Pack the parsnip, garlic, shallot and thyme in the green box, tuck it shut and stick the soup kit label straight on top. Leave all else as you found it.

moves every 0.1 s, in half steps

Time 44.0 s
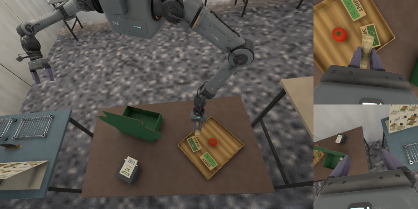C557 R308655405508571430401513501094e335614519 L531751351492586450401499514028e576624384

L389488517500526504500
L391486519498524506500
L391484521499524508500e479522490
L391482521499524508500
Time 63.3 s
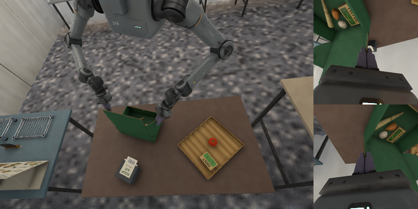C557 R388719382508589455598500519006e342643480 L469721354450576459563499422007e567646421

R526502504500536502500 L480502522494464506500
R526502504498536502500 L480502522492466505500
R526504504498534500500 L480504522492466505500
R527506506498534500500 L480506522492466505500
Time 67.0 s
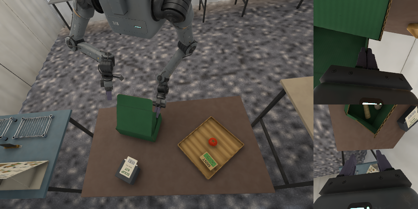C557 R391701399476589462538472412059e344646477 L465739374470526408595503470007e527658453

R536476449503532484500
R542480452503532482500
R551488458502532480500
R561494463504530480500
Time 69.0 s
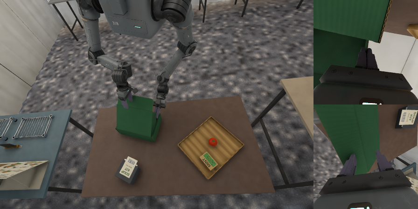C557 R426706385495597478471477407059e377662459 L464740374470526408595503469007e527659453

R507546517
R507550509
R502552498
R499550488498500500487
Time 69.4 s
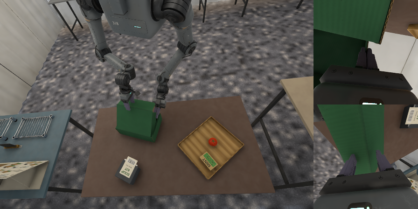C557 R426715386495597478471477407059e386666468 L464740374470526408595503469007e527659453

R494544480
R494538476500500500466
R494532478
R494526478
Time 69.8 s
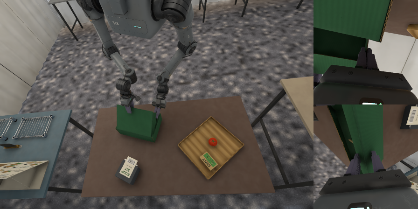C557 R425721381495597477471477407029e399667472 L464740373470527409595503469007e527659453

R493522487
R495520492500500500497
R495514490
R495512492
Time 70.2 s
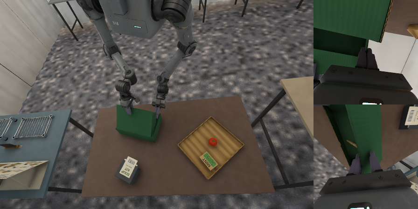C557 R424722379494597477471476407026e402667472 L464740373470527409595503469007e527659453

hold
hold
R500512496 L500498502500500500514
R502512494498498500500 L500498506
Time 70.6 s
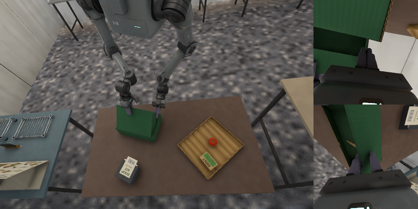C557 R424722379494597476471476407027e402667472 L464740373470527408595503470007e527659453

R504512494 L508494519
L517490537
L536484553
R504510500500500498500 L556480550
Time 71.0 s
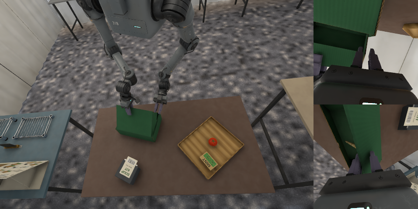C557 R424723379494597475472475407027e403667472 L469737382470527409595503469021e530656458

R504514504494500500500 L576482520
R507522509486500503500 L583486489
R507532515478500506500 L570490478
R510538521473500508500 L549494486
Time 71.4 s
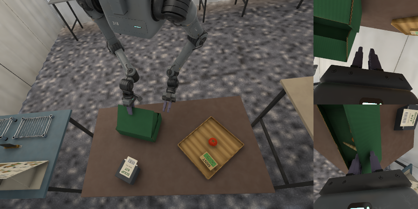C557 R425727381490592462473461412027e407667481 L485734380470527409595503469021e542650459

R508544523469500509500 L526496494
R508548521467500509500 L508498497
R505548518467500509500
R503544516471498508500 L500500498
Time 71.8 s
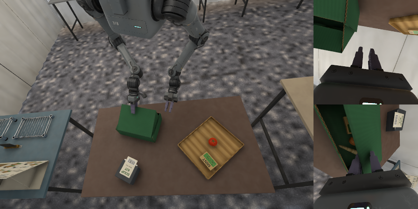C557 R427736386483578440477438425027e408665495 L487734380470527409595503469021e545649459

R503536510476498506500
R500528506482500503500
R500518502492500503500
hold
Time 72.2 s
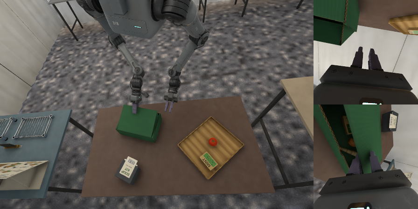C557 R427740388481570431480429433027e408664498 L487734380470527409595503469021e545649459

hold
hold
R501504508508500497506e492502499
R505504518516500495515
R508502525523500492500
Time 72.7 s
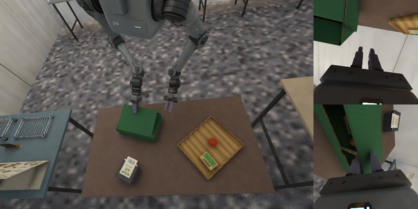C557 R428740389482573434478432430029e407664498 L486734380470527408595503469021e545649459

R511502531529500492518
R509504531531500491500
R506502522529500492526
R506514524522500494500
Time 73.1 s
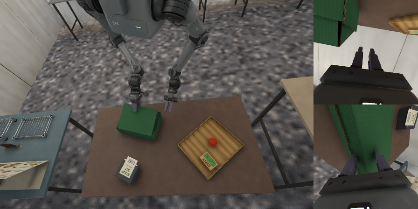C557 R430741395487586451475450417062e409664498 L487734380470527409595503469021e545649459

R508524525512500495500
R506532520
R503538512
R500538504e499502488
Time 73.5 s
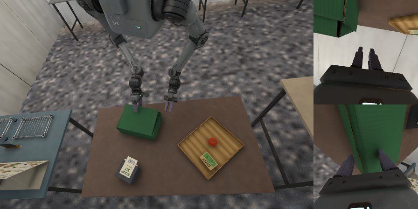C557 R431747398489589456474454415072e410664499 L487734380470527409595503469021e545649459

R500536502e499504486
R500532500
R500528498
R500516498
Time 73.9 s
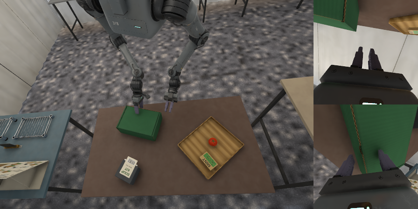C557 R431754399488589456474454415072e411664496 L487734380470527409595503469021e545649459

hold
hold
R500488502 L499496492504502506529
R501474508 L499490484509502513500
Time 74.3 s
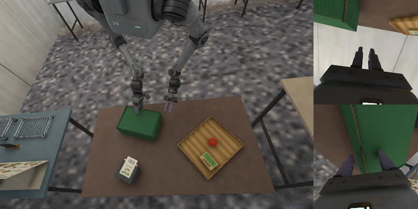C557 R431753399488589456474454415072e411664497 L486733379469527409595505469021e546649459

R503464512500500496500 L500484476516504519500
R501460514500502494460 L500480472520504524500e552482476
R499458510497502490460 L499476468522504528500
R496464506497502484460 L495474466524506528500
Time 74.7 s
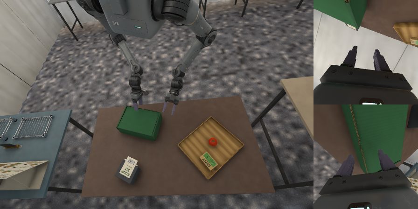C557 R431745402492589455471455416072e409662503 L486729373461534414591526469050e555646454

R492478499494504480500e480492528 L493476464524506528500
R491492489494506476460 L491478461524504528500
R489496483494506474460 L484482455524504528500
R486494481494504472461 L478486452526502528500
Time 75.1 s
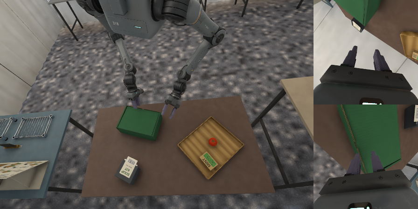C557 R429742400505587451460457419032e406661508 L484724365450540423582550473050e564643447

R486492477496504472500 L472492446528502528500
R488490473498506474500 L463498441528500528500
R489484465500506474500 L459504433528500526500
R487480461504506474500 L450510432528500524500
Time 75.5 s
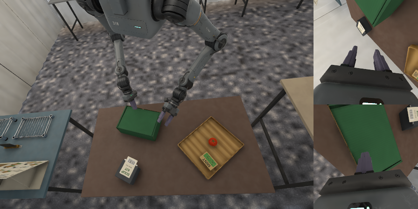C557 R426739394520584449449465422000e407662506 L476724352441544432569571486050e564647437

R486476453506506473500e506516451 L442514426530498524500
R490472447508506475500e509518437 L436520425530494522500
R489468443512506477500e514518427 L432526425530492522500
R491466441512506477500 L428534432530488520500
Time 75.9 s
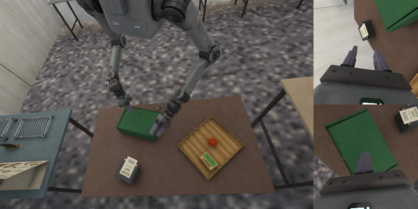C557 R423733383533582453439480423000e409665494 L462728336436548440556583506050e553656424

R492470444512506479500e535508415 L427544436530484518500
R494472452511504483500e539502417 L423550442528482518500
R497476460509502487500 L424556448525478514500
R496482470507502489500 L422562456525474510500
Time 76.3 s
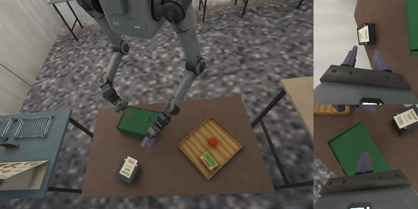C557 R422727372543580458435494424000e416666476 L446739322438552441542585531050e531665413

R497490484 L423564464525472508500
L431560469521472506500
L448550478516478505500
L463536485512486503500
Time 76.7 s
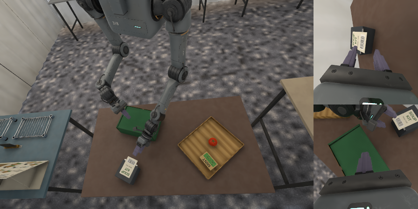C557 R421726370544580459434497425000e416666473 L430752316446558439529581551050e507666405

L483518491506492502500
L496506498
hold
hold
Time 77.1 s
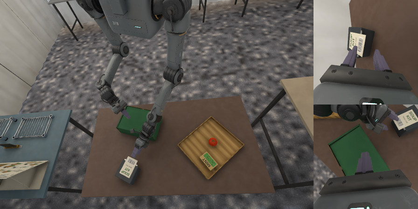C557 R422726370544580459434497425000e416666473 L428754315448559439527580554050e502666403

hold
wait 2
L502500500
hold
hold
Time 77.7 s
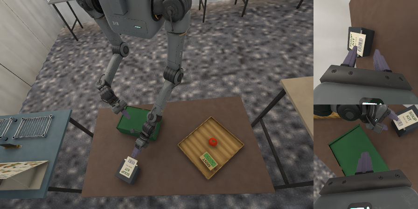C557 R422726370544580459434497425000e416666473 L428754315448559439527580554050e502666403

hold
L489500487
L480500476
R498500498 L473498466
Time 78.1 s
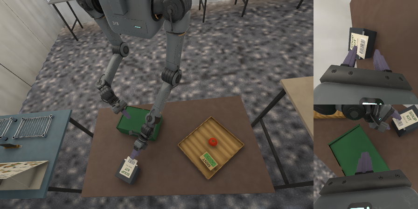C557 R422726370544580459434497425000e416666473 L425754311448559438527580554050e499665400

L473500468500500498460
L474498470500500498460
L478498474500500500460
L489500485
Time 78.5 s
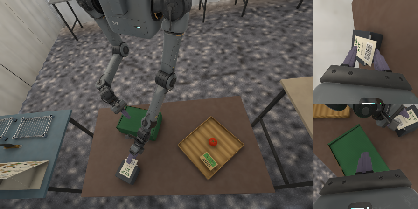C557 R421726370544580459434497425000e416666473 L420754305448559438527580554049e491660391

hold
L500500502500500500460
L500500500
hold
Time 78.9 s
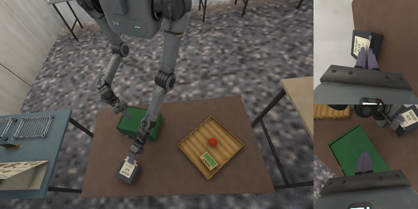C557 R422726370544580459434497425000e416666473 L420754305448559438527580554009e490660390

hold
hold
hold
hold
hold
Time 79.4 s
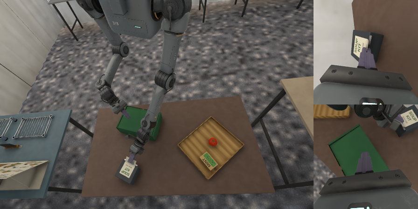C557 R422726370544580459434497425000e416666473 L420754305448559438527580554000e490660390

hold
L498500500
hold
hold
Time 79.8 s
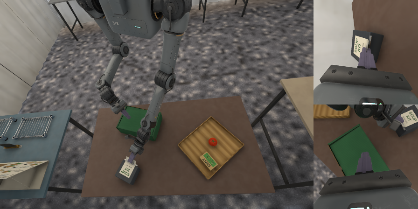C557 R422726370544580459434497425000e416666473 L420754305448559438527580554000e490660390

hold
L498484496
L498464494
L500450496e541518531
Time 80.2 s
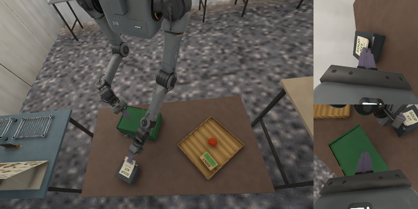C557 R422726370544580459434497425000e416666473 L419750304448559438527580554000e493662393

L500444500
L505436510500498498500
L514434523502498496500
L532454550501498492500
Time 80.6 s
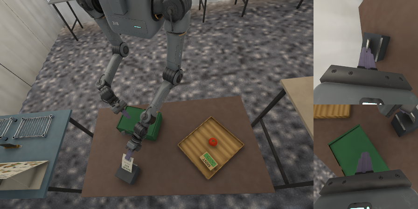C557 R421726370544580459434497424000e416666472 L421737307449561438528579555000e502665403

L546476575501496488500e558514576
L549490590501496488500
L549492590499496490500
L543492591494494494500
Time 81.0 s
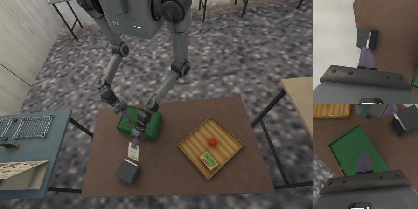C557 R422726370544580459435497424000e416666472 L431733324457565438533576556000e515667420

L538492593490492499500e543490583
L528490596485492507500e539486583
L522486595479490514500e531480584
L514488597477490518500
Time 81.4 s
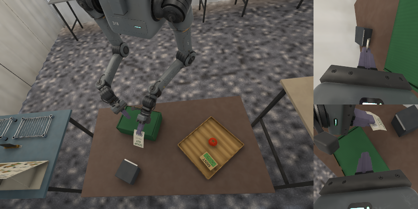C557 R422726370544580459435497424000e416666472 L438730345458556428526583549000e524664438

L506490598476492520500
L496500597477494518500
L486508597479496514500
L475516592483500511500
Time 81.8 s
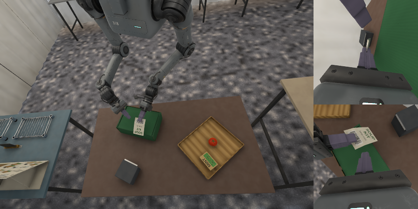C557 R422726370544580459434497424000e416666472 L438730367456538419513593536000e523659453

L471522587489502507500
L477530568492502505500
L484536547494502502500
L494542527
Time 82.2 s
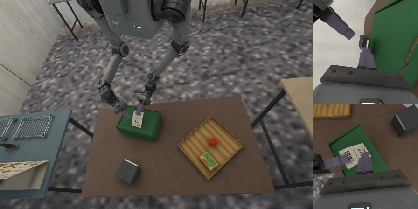C557 R421726370544580459434497425000e416666473 L433736382453530417510595529000e516658457

L499546516
L501546510500500500500
L501540508
L502522504
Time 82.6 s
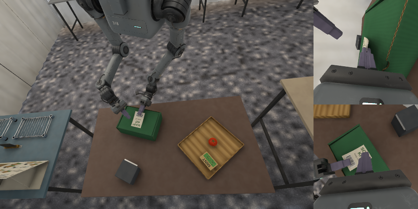C557 R421726370544580459434497425000e416666473 L433746385453529417509596528000e509660454

hold
hold
hold
hold
L502502500
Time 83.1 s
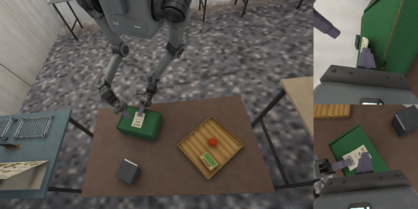C557 R421726370544580459434497425000e416666473 L433746385453529417510595528000e509660453

hold
L502500500
hold
hold
